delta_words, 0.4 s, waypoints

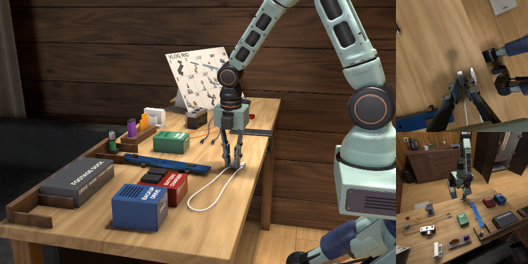R 105 482 1222, 5 99 11, 93 0 -38, 17. Base. Camera 506, 0 30 95, 100 1 0

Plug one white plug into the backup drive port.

R left 25 up 104 near 59 ccw 23 close 8 B500500500
